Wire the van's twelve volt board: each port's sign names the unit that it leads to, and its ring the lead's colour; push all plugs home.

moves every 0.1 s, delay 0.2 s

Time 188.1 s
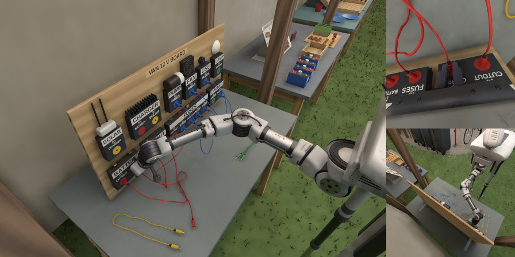C543 R440718411462588529440500420011e548660422

hold
hold
R497500503500500501500
R499500501500500500518
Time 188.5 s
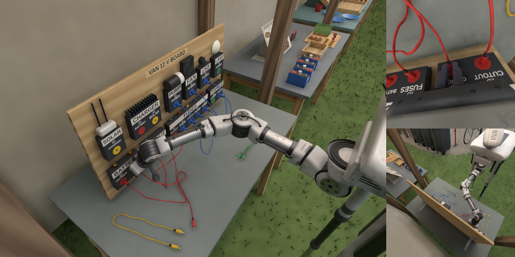C543 R440718411462588529440501420011e547660422

R500500501
hold
hold
hold
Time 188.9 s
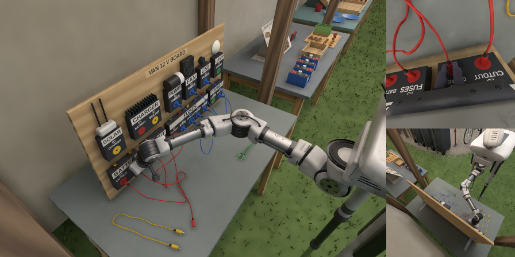C543 R440718412462588529440501420027e547660422

hold
R501498499
R509489493
R518478487
R526470482e515477512
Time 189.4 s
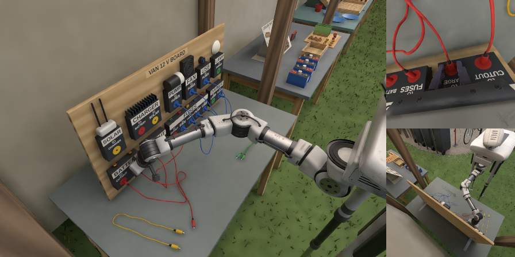C543 R440717411462588529440501420029e548659423

R531469478500498500500e516475512
R538477472500491500500e521481517
R543489467500483500500e526488522
R542499467500476500500e527496523
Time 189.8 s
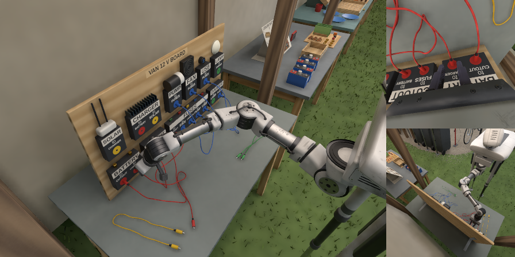C543 R452705402461587528442500419029e556650429

R537506470500472499500e526503522
R529510475500470499500e523510520
R523511479500469500500e521513518
R520510482500469500500e520513516
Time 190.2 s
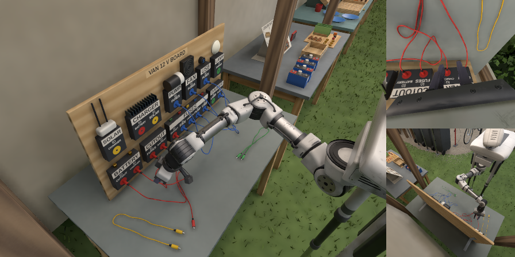C543 R468705389453587513474501403029e567650438

R519510483499469499500e517514513
R517509484499469499500e516516512
R517509485500470500500e514516510
R517509486500470500500e511518508
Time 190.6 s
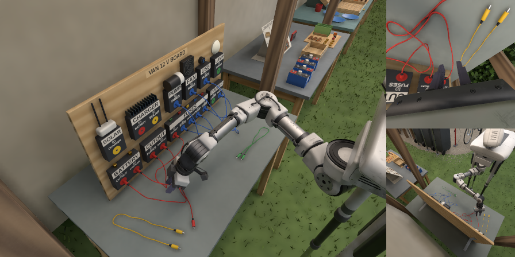C543 R477709381452587491520501402029e575656444

R517509486499469500500e507518505
R516510487499469500500e507518505
R516510488500470500500
R517509488500470500500
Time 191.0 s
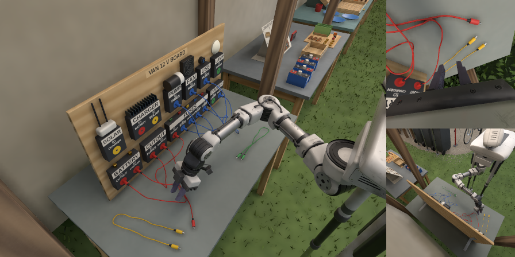C543 R484712375460587471560501420029e579663447

R517508488500469500500
R517509489500469500500e493516496
R517510489500469499500e491512495
R517511490500470499500e490513494
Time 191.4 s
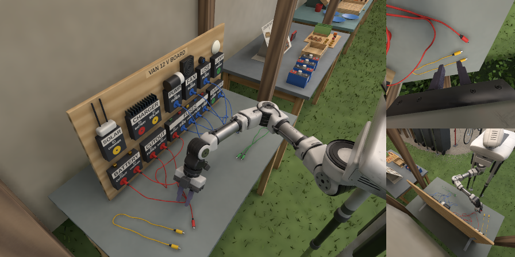C543 R491716369477587456589501455029e578671446

R515513492500472500500e491514494
R511517494500477500500e490513493
R506519497500482500500e492512494
R503514499500489500500e495508496
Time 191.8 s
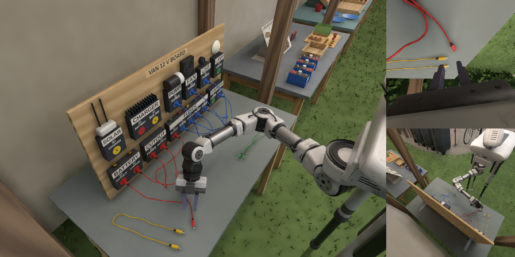C543 R498722365497587450600501496029e574677444

R501507500
R501502500500499500500
hold
hold
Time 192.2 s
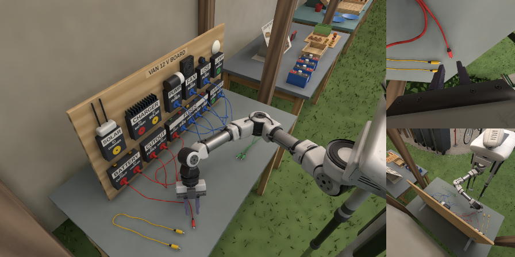C543 R499727365504587451600501509029e572679442

R501510496
R501521492500500499500
R501525491
R501522493e498509497
